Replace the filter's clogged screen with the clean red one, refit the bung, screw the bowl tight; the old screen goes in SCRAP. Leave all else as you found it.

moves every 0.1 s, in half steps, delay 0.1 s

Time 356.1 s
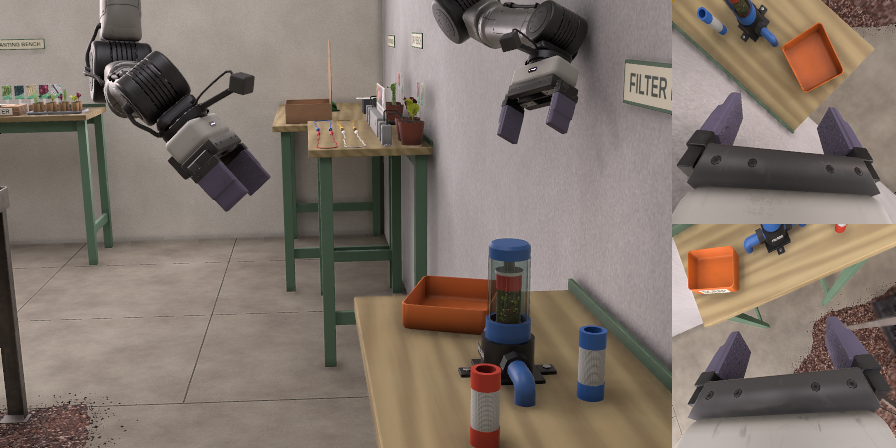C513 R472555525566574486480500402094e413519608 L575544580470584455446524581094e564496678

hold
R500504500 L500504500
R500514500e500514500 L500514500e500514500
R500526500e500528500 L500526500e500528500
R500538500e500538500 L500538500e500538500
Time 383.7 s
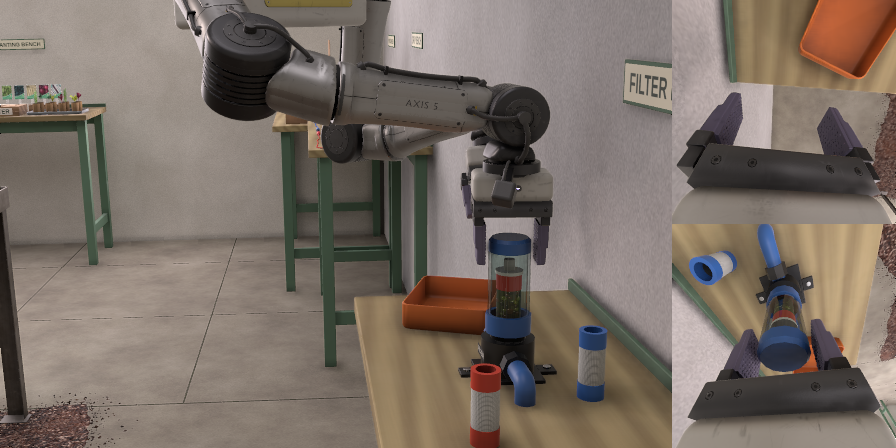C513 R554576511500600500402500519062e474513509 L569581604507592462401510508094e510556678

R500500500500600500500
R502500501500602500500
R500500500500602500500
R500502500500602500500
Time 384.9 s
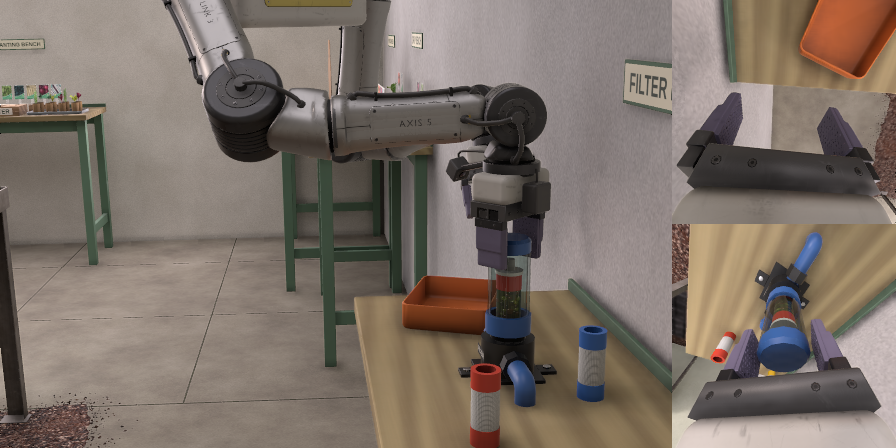C513 R554576511500600500579500561062e473528521 L569581604507592462401510508094e510556678

R500500500499594502500
R500500500500558500500
R500500500500520500500
hold
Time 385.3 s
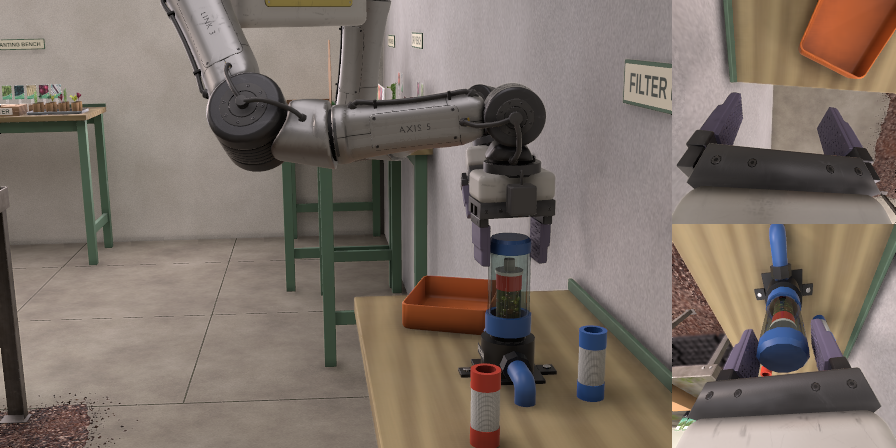C513 R554576511500600500599500510062e474532526 L569581604507592462401510508094e510556678

R500500500500500500478
hold
hold
hold
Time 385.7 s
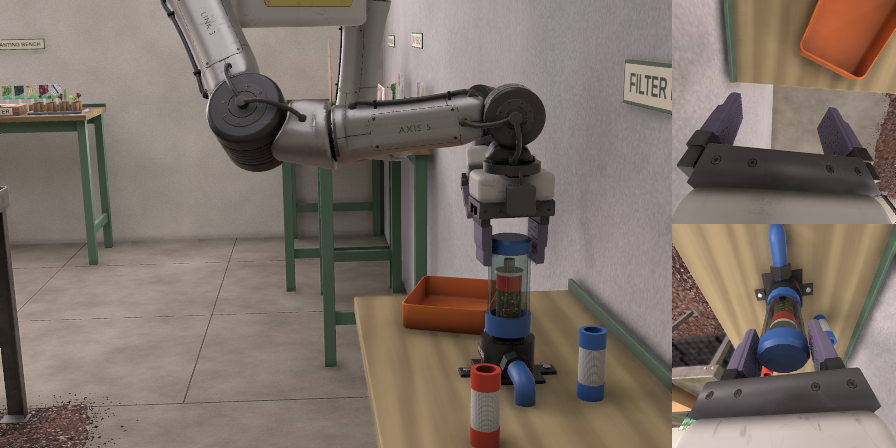C513 R554576511500600500599500510052e473532526 L569581604507592462401510508094e510556678

hold
hold
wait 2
R501500498500454500500e495484481
R501498498500410500500
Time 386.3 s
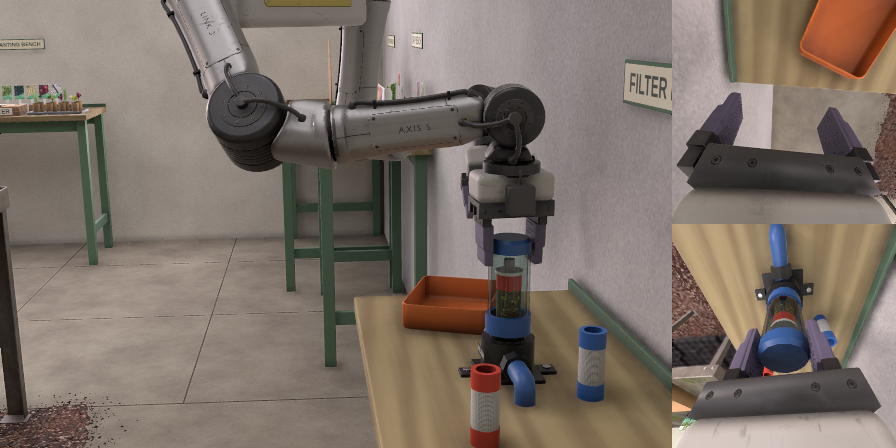C513 R554576511500600500599500514051e474532526 L569581604507592462401510508094e510556678

R501498498498394499500
R503498500500394500500
R503498500500392500500
R503498500500392500500
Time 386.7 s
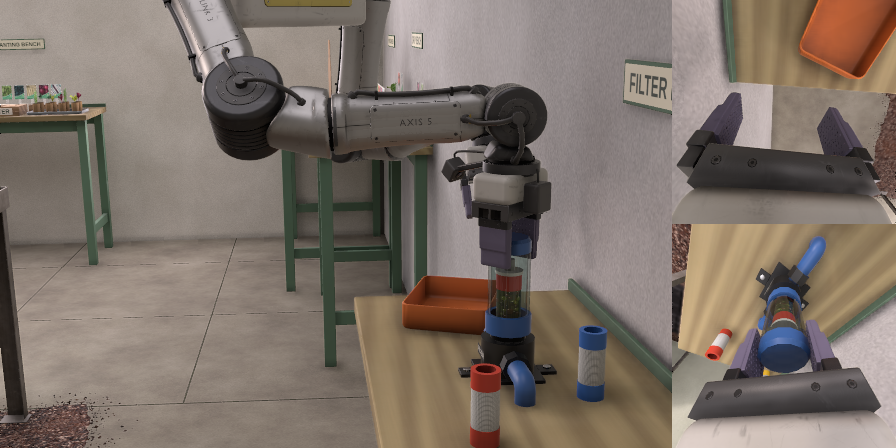C513 R554576511500600500552500586051e473526519 L569581604507592461401510508094e510556678

R503498500500394500500
R502498501501394498500
R503498503501392498500
R503498503500394500500
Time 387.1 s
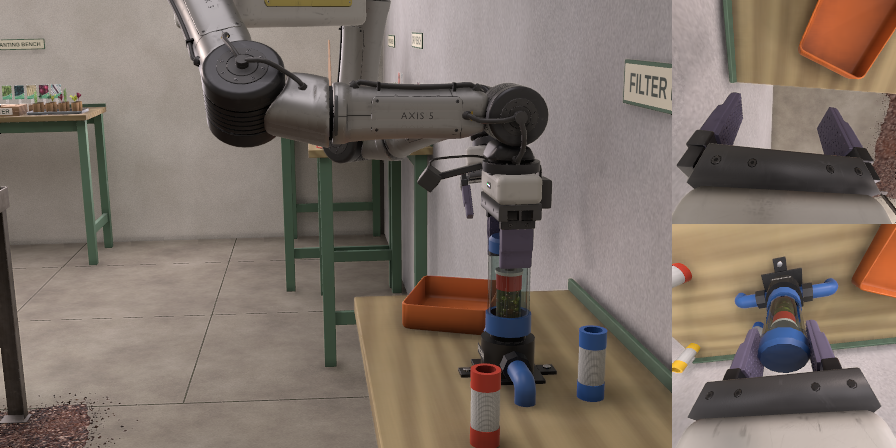C513 R554576511500600500484500599051e472522515 L569581604507592461401510508094e510556678

R503496503501394498500e502472478
R503496503501394498500
R503496503501394498500
R503496503500394500500
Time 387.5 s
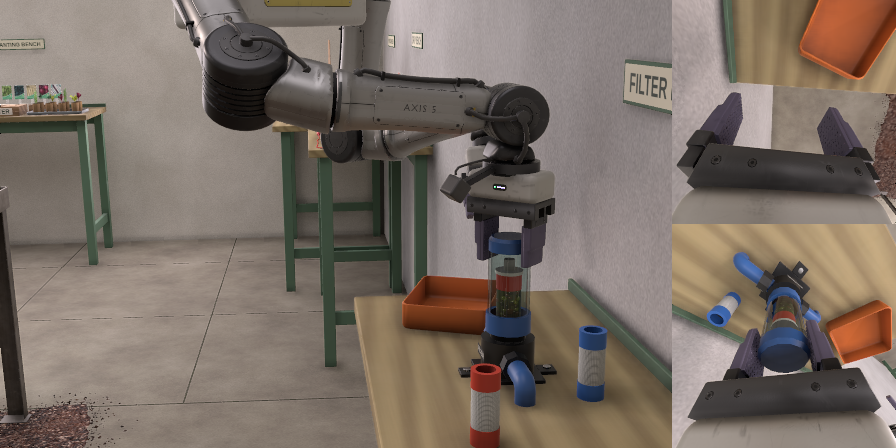C513 R554576511500600500418500558051e473517511 L569581604507592461401510507094e510556678

R502496504500394500500
R502496504500392500500
R502496504502392501500
R502496504502400501500
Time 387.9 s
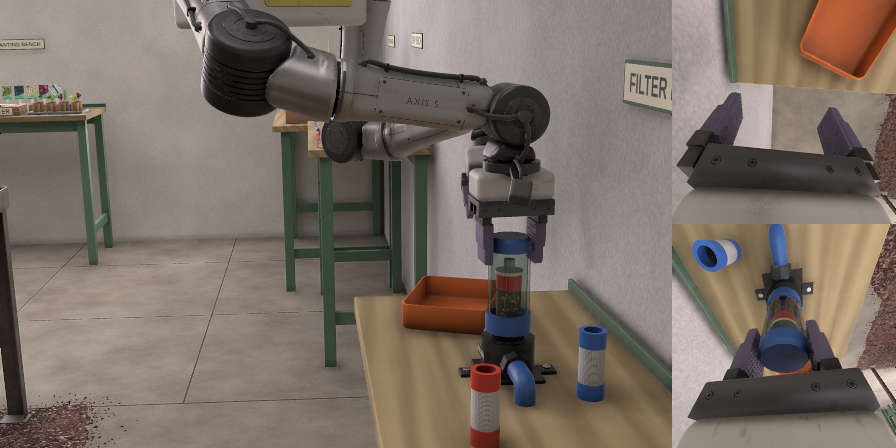C513 R554575511500600500402500481051e474512509 L569580604507592461401510507094e510556678

R500496503500440500500
R499500502501478498500
hold
hold
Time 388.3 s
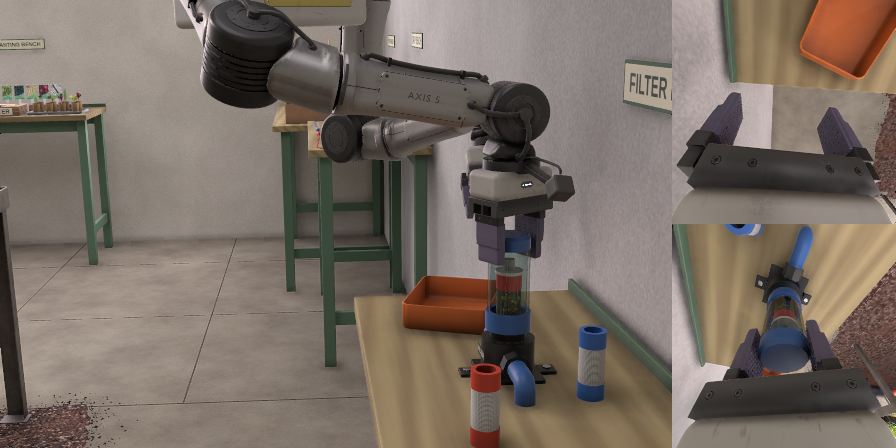C513 R554575511500600499416500446051e474510507 L569581604507592461401510507094e510556678

R502488501502504501500
R502472501502506501500
R500446500503512500500
R498426499500516500500
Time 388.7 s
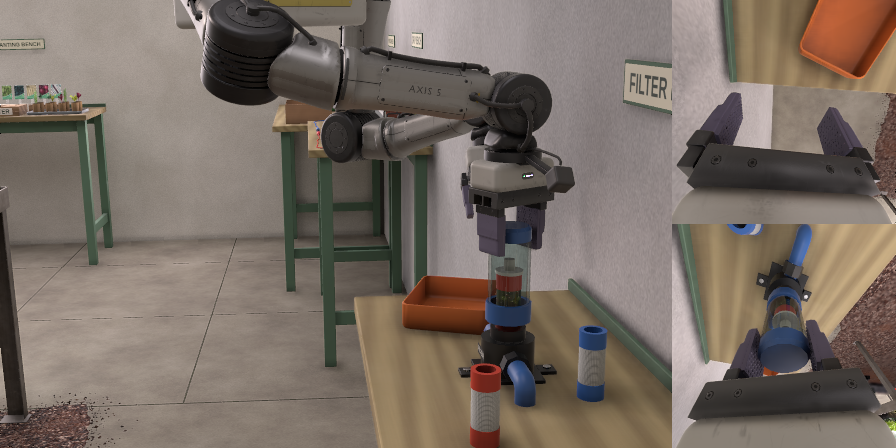C513 R554571511500600500414500449051e474509507 L569581604507592462401510507094e510556678

R498414499500518500500e495462478
R499414502500520500500
R489426504500520500500
R475448508499522502500
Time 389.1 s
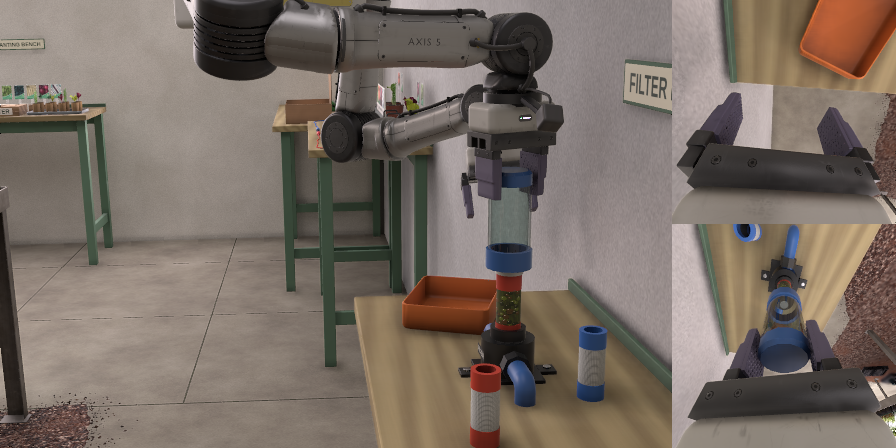C513 R554553511501600500408501462051e473502502 L569580604507592461401510508094e510556678

R450480513502526501500
R431508520502528501500
R413530526500532500500
R409544528500536500500
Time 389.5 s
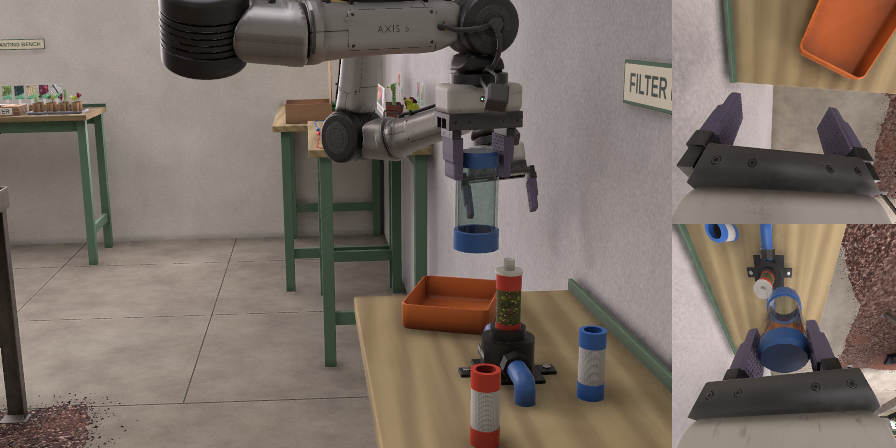C513 R541550515500600500402500481051e463501499 L569581604507592461401510508094e510556678

R416560526502538501500
R430576522502538501500
R454594514500534500500
R476602506500532500500
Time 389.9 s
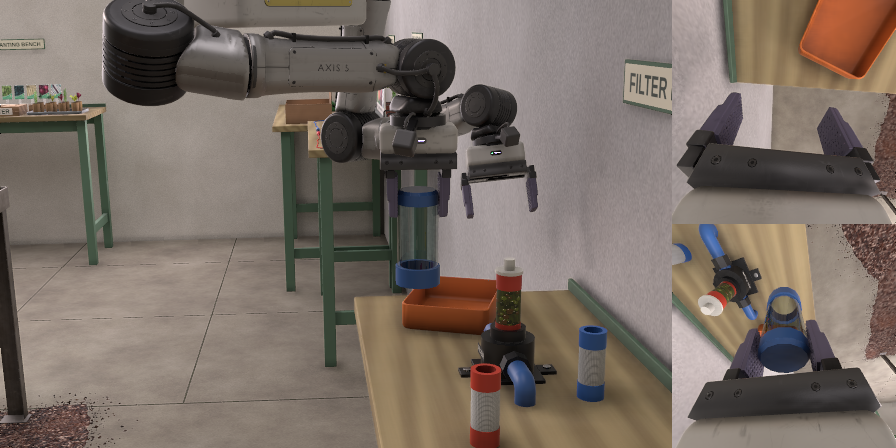C513 R524564520500600500400500509051e447508500 L569581604507592461401510508094e510556678

R492598504500528500500
R499586502500522500500
R500564500500514500500
R500542500498508499500
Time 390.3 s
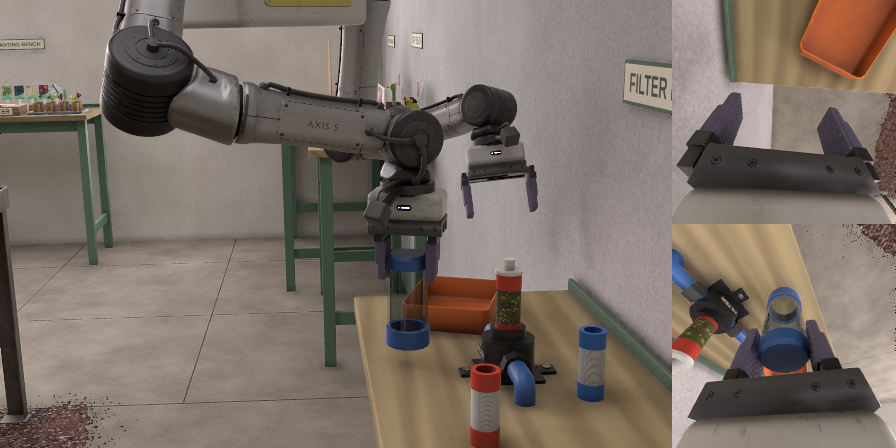C513 R522585520499600501404499528051e445517505 L569581604507592462401510507094e510556678

R500526497
R500520500500500500525
R500510500
hold
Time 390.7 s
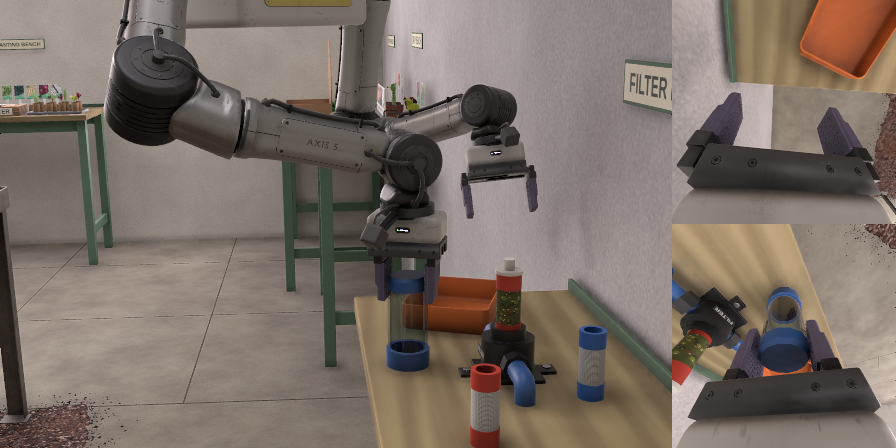C513 R522590520500600500405500530051e445520508 L569581604507592462401510508094e510556678

hold
hold
hold
hold
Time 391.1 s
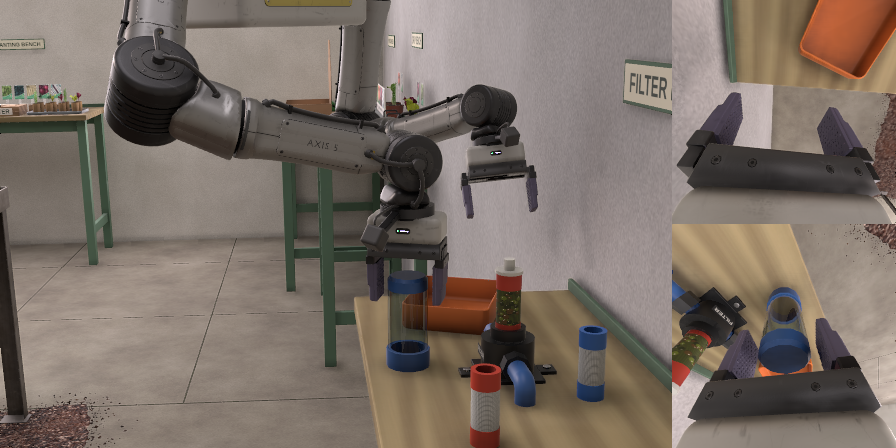C513 R522590520500600500405500530076e445520508 L569581604507592462401510508094e510556678

hold
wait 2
R500488500504502498500 L497498487499502502460
R502474501508504496500 L496496471496506502460
R503454500514504496500 L491492443493510502460
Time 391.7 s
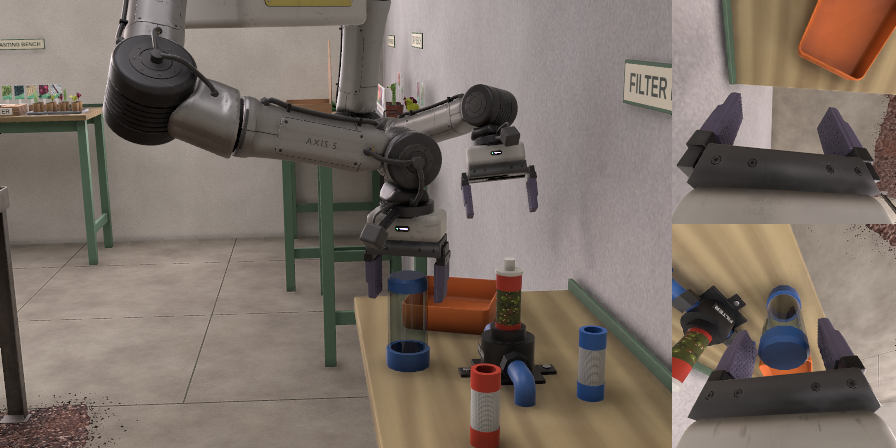C513 R522589520501600502405500531076e445520507 L569580602506592461401510509094e510556677

R503444497519506493484 L487486422492516504500
R504448483523508491500 L484484403491520505500
R507462467527510489500 L483482392488522505460e535502430
R512478448532512487500 L482480388486522507460e536498426
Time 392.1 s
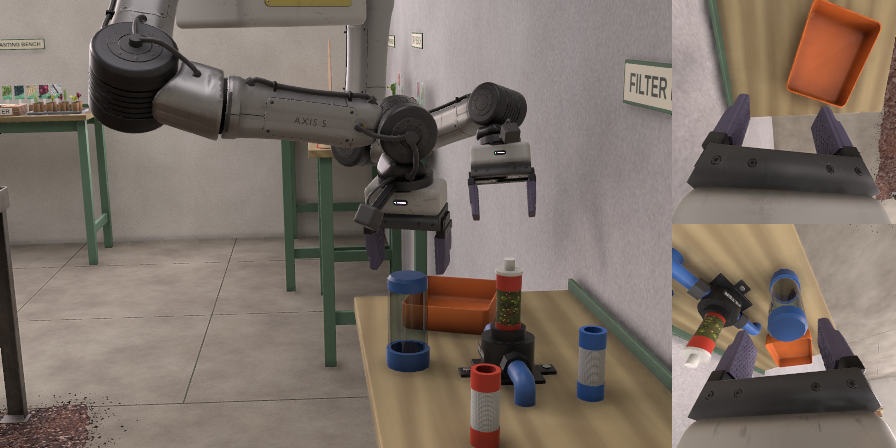C513 R523578518507598517407500536076e441516505 L566578584498589455402508520073e514556666

R515492432532512487500 L483480389488522508466e534492422
R518500429531512484500 L480482390488522508500e533486420
R521502434531512484500 L482482391488522508500
R524508450530512483500 L482482391489522509500e548480428
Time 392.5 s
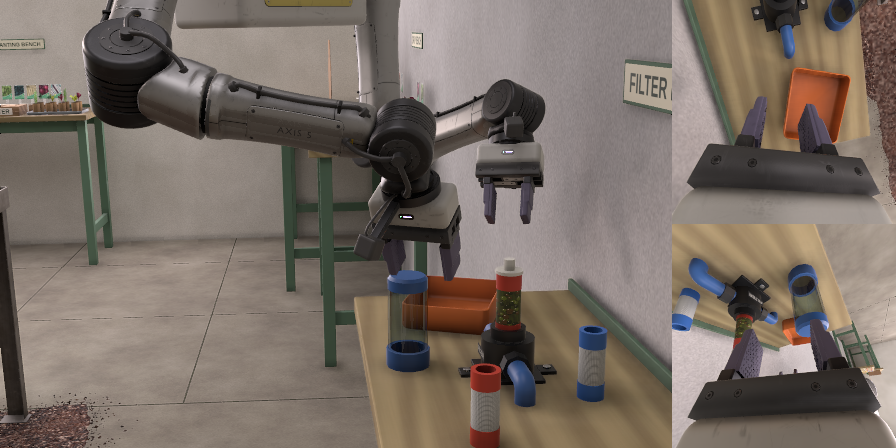C513 R527576504519590539410500544060e440514504 L563574559485584448407505536037e522555650

R530510465530512483500 L482480391489522509500e559476432
R534516481530512483500 L483480392489522509500e565470432
R538520495528512482500 L482482394489522509500e560462428
R540524508530512480500 L484482395489522509500e547452419
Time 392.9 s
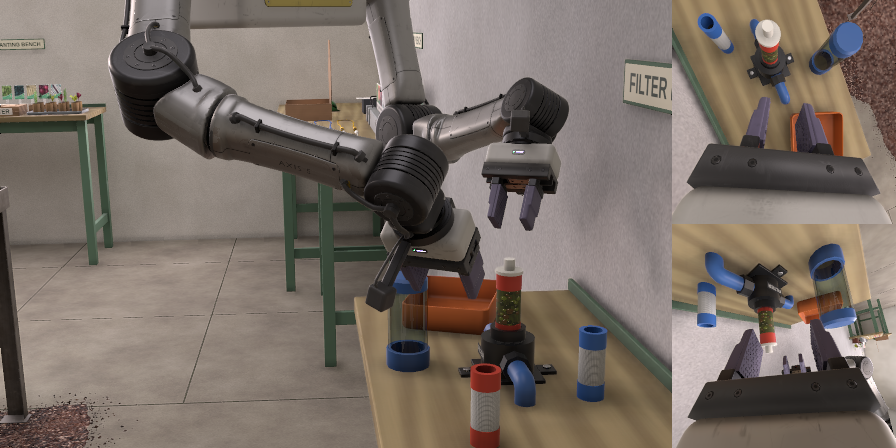C513 R534579497534576556415500552060e448518506 L559570535470578446414502551034e534549634

R544526519530512480500 L482484396489522509496e541444417
R546528526527512481500 L480496412492518509500e538448430
R548528530525512479492 L481512432495512506500e534454447
R546526536521510484500 L484526457e518468466
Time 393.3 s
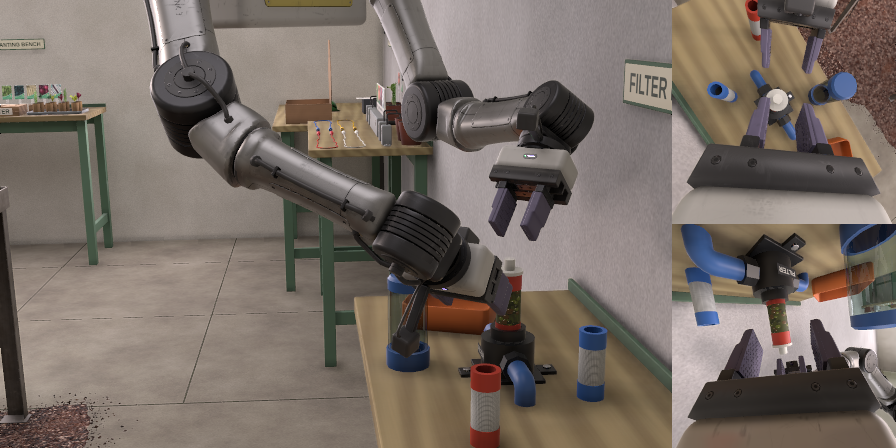C513 R544584501549556567420500559060e459525513 L555568514457573447423500563033e544538617

R542522538516506487500 L487532476
R537518536512504489500 L490530487
R531514534509504492500 L492522491500500500470
R527510527507504495500 L497512495
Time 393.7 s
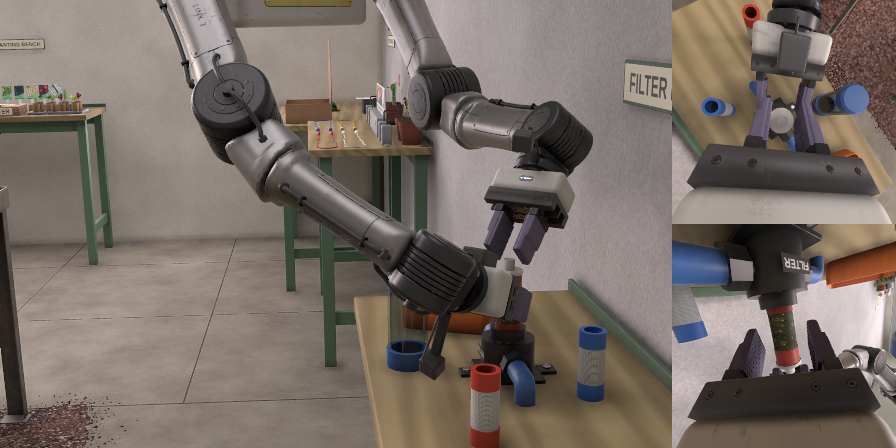C513 R552589510557542570422500563052e470529521 L552574509455572447423500564026e546533611

R519508521 L498504499
R509504511501500498500
hold
hold
